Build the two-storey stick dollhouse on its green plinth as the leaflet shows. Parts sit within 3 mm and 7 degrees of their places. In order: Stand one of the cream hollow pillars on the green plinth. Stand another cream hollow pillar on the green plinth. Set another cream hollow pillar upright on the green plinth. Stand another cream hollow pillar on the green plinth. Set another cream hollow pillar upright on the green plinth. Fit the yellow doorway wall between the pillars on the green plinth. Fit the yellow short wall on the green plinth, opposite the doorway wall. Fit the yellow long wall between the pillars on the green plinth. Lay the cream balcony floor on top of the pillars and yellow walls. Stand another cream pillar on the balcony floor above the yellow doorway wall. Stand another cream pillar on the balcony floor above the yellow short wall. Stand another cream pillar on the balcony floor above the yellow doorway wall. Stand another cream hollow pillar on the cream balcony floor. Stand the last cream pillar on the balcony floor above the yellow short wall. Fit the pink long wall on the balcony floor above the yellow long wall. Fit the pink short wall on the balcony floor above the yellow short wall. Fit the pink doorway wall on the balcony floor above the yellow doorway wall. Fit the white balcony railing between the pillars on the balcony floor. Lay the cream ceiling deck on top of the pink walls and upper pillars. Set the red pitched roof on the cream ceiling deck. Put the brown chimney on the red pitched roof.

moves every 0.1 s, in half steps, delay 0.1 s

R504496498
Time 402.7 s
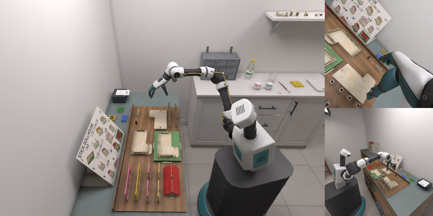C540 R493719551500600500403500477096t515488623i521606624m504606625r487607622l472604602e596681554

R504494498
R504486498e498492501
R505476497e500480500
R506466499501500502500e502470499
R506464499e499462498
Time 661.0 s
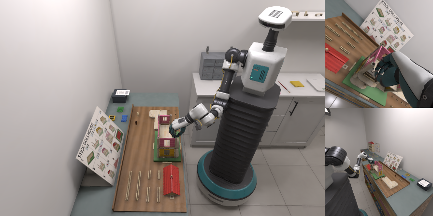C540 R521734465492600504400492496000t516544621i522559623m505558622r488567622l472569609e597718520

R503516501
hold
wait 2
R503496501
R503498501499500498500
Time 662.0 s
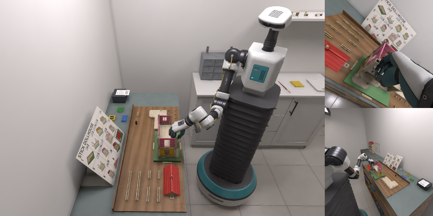C540 R521739465493600503400493496000t516544621i522559623m505558622r488567622l472569609e597719522

R503502501
R503504501497500499500
R504506503496500500500
R504506503494500501500
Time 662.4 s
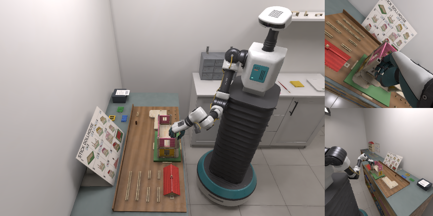C540 R521740465493600503400493496000t516544621i522559623m505558622r488567622l472569609e597720523

R504506503494500501500
R503504501
R503502501
hold
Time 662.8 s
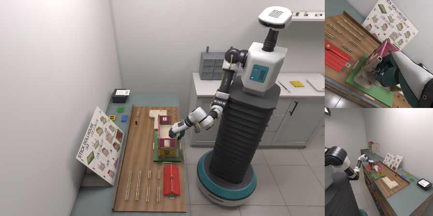C540 R521742465493600499400493497000t516544621i522559623m505558622r488567622l472569609e598721525

hold
R503496501
hold
Rt500503499i500498499m500498499
Rt500501500i500499500m500499500
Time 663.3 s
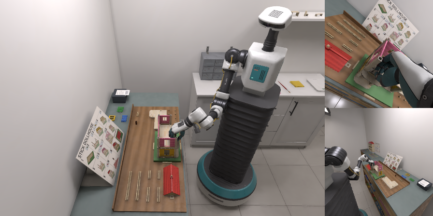C540 R521742465493600499400493497000t516544621i522559623m505558622r488567622l472569609e598721525

Rt500498500i500502500m500502500r500502500l500502500
Rt500496500i500504500m500504500r500505500l500505500
R503496501t499488501i500509501m500509501r500506500l500506500
Rt499485502i500509502m500508502r500502500l500502500
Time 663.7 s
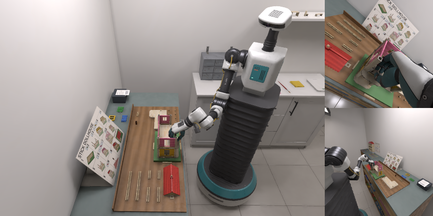C540 R521742465493600499400493497011t516538622i522564623m505563622r488572622l472574609e598721525

Rt499487502i500504502m500506502
Rt500492502i499501501
Rt500496501i499500501m499502501r500499500
R503494501i500501500
